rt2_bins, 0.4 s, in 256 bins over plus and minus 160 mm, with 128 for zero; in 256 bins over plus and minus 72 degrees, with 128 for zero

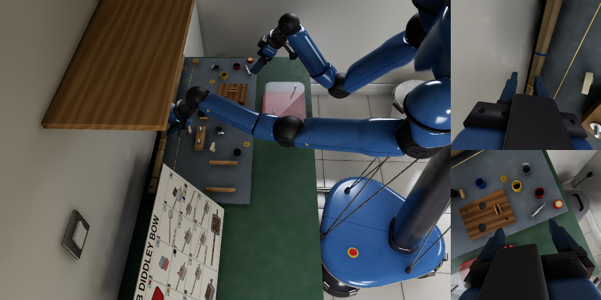R 620 -237 109, 51 -1 -86, 0 -100 1, 94. L 870 150 69, 64 14 -76, -74 -16 -65, 35. Base. Camera 300 914 1142, 24 -55 -80, -95 -31 -8

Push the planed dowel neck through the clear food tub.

0 128 128 128 128 128 128 0 129 127 108 129 128 130 170 128 128 128
